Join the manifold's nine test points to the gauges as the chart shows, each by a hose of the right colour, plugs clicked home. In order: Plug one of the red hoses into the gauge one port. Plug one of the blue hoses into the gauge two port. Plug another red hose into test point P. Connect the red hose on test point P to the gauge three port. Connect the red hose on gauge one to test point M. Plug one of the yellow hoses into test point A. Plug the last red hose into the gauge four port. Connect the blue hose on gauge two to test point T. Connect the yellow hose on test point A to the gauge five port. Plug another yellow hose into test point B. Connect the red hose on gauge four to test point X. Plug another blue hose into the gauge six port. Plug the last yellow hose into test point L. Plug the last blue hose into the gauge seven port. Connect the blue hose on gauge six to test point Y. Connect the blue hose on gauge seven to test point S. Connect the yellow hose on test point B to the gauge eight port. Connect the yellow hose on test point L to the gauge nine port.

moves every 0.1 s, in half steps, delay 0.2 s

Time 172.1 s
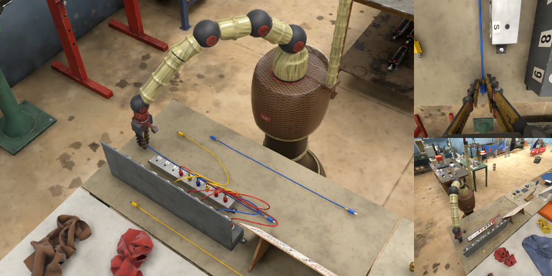C550 R406938616491599507441500419017e490807644

R479400540506496506500
R477404543508496508500
R475404543510494510500
R477402543510494512500
R479400542510494514500
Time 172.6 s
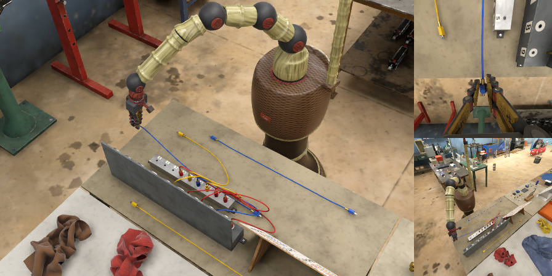C550 R401912626484598511444500417017e496791650

R481400538512494514500
R483400534512494514500
R483398532512494516500
R485398530512492518500
R487396526514492520500
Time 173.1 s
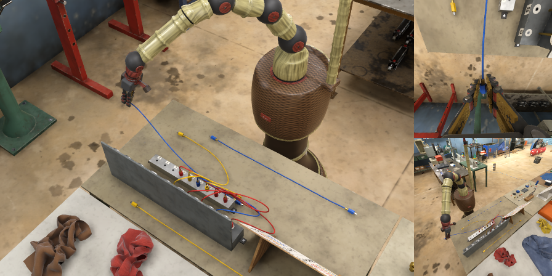C550 R394886637470594518449500414017e505778655

R487394524513494522500
R492394518511494522500
R492392516513492522500
R494392514513492524500
R496392512511494526500
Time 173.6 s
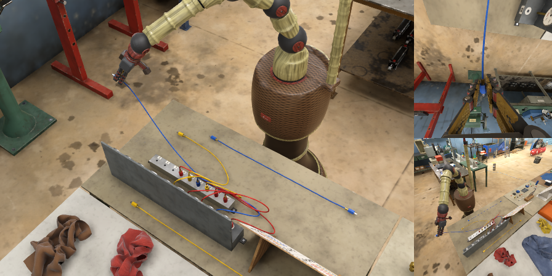C550 R390858643450583525455500411017e517766659

R498392510513494526500
R498392508513492526500
R498392506511492528500
R502392504511492528500
R504392502511492528500
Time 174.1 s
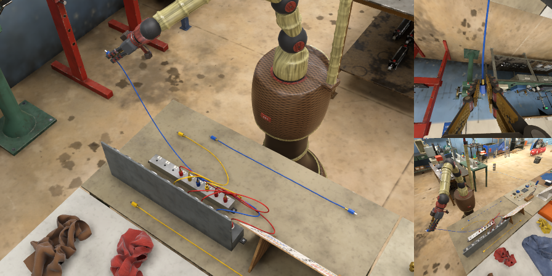C550 R388829646430565529462500408017e530757662

R504392500511494526500
R506394498509494526500
R506398496509494524500
R508416496508494518500
R506436496504496514500
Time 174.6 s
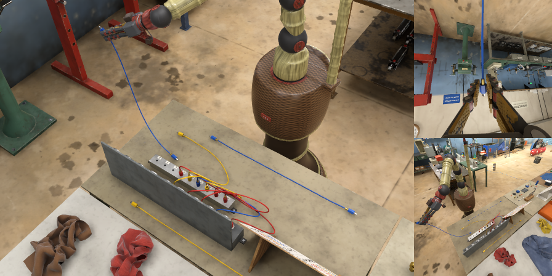C550 R389801647414542529468500405017e542751666

R504464498
hold
hold
hold
hold
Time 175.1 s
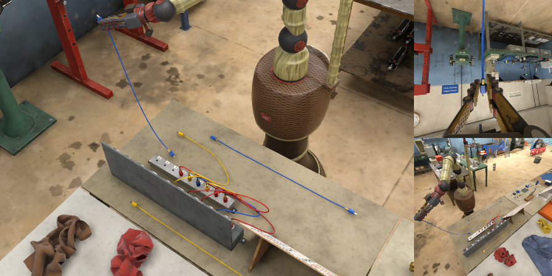C550 R389790646410534528470500405017e547750667

hold
R508494500
R508494500
hold
hold
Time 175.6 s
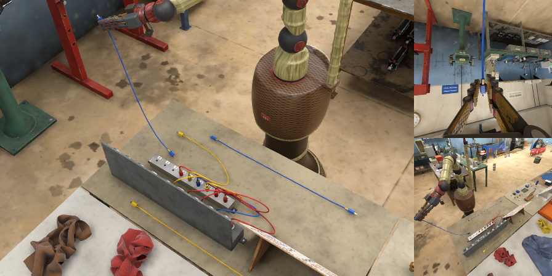C550 R390790646410534528470500405017e547750667

hold
hold
hold
hold
hold
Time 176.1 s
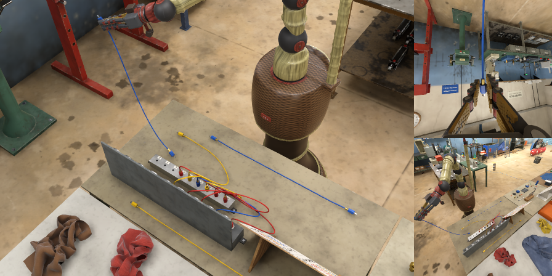C550 R390790646410534528470500405017e547750667

R522482487502498502500
R541468471502494504500
R563450453500490506500
R577442442500486504500
R586434432502484504500
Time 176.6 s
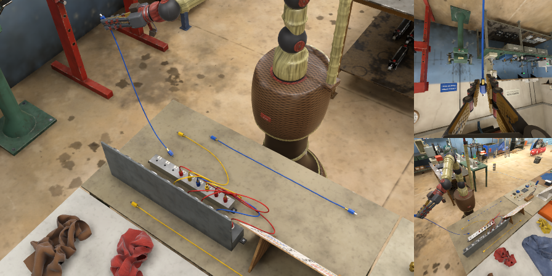C550 R395786642409532526473500404017e551748668

R586430428502486502500
R586430428500486498500
R586436428498486492500
R592462430496492484500
R598492428497496476500
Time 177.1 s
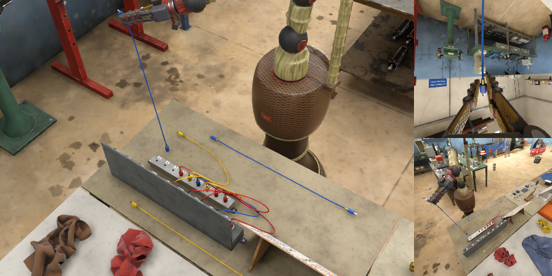C550 R419768623406530513486500401017e569744673

R600524428497502474500
R598548432497506476500
R596562436497508478500
R593568438497508478500
R591574442497508478500
